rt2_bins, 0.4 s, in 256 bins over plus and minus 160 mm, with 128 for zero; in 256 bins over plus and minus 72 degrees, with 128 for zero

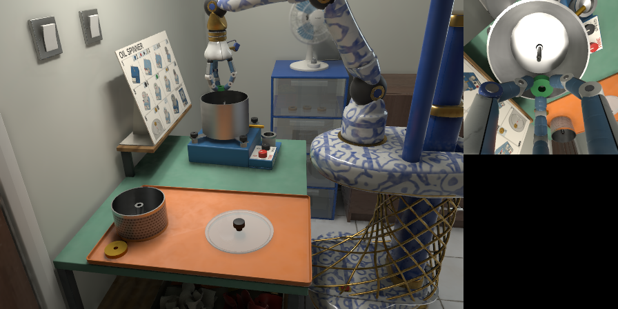R 544 23 261, 1 0 -100, -47 88 0, 25, tips 0 -20 146, 19 11 146, -17 10 146. Base. Camera 279 1200 594, 17 -88 -44, -98 -18 -4

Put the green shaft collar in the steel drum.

0 123 114 123 128 128 128 238 128 128 128 128 128 128 128 128 128 128 128 128
